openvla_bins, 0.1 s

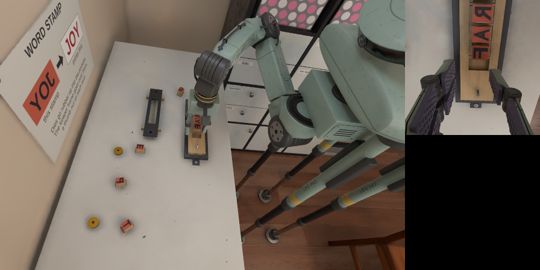R -21 -26 742, -19 56 80, 98 7 19, 44. Base. Camera 658, 18 -57 -80

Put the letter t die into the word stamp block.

119 140 117 129 123 122 93 128 128 128
